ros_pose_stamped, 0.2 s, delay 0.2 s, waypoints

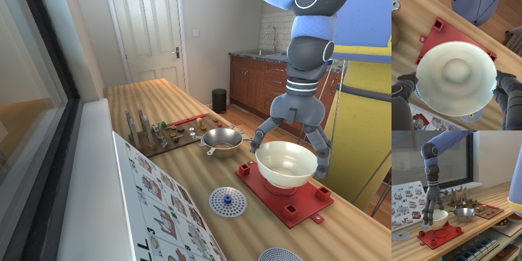R 629 45 135, 0 0 -100, -34 94 0, 143, tips 0 -85 177, 15 80 178, -15 81 178. Base. Camera 1030 261 455, -44 -75 -49, -84 54 -6
pose: {position: {x: 0.6293, y: 0.0447, z: 0.1345}, orientation: {x: -0.175, y: 0.985, z: 0.001, w: 0.002}}
gripper: {position: 0.1432}
thumb: {thumb_x: 0.0000, thumb_y: -0.0854, thumb_z: 0.1773}
index: {index_x: 0.0152, index_y: 0.0800, index_z: 0.1785}
middle: {middle_x: -0.0152, middle_y: 0.0806, middle_z: 0.1782}
base: {forward: 0.0000, left: 0.0000, turn_left: 0.000}

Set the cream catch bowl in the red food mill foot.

pose: {position: {x: 0.6257, y: 0.0435, z: 0.1331}, orientation: {x: -0.177, y: 0.984, z: 0.001, w: 0.000}}
gripper: {position: 0.1286}
thumb: {thumb_x: 0.0000, thumb_y: -0.0666, thumb_z: 0.1816}
index: {index_x: 0.0152, index_y: 0.0652, index_z: 0.1815}
middle: {middle_x: -0.0152, middle_y: 0.0656, middle_z: 0.1813}
base: {forward: -0.0006, left: -0.0002, turn_left: -0.001}
